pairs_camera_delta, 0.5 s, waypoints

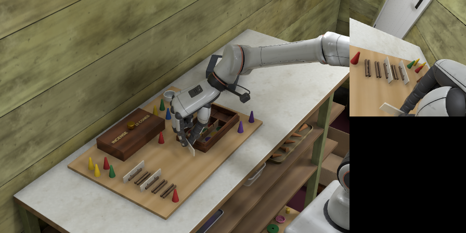R 38 72 1763, -8 81 58, -95 10 -28, 0, tips 22 57 176, 24 75 178, 9 64 89, -14 60 80, -31 60 72. Camera 1182, -2 -81 -59

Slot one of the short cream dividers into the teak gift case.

position x=+21 y=-39 z=+42 rotation rx=+0.1 ry=-17.3 rz=-12.5 thumb thumb_x=+2 thumb_y=+14 thumb_z=-5 index index_x=+2 index_y=-15 index_z=-6 middle middle_x=+0 middle_y=+0 middle_z=+0 ring ring_x=+0 ring_y=+0 ring_z=+0 little little_x=+1 little_y=+0 little_z=+0
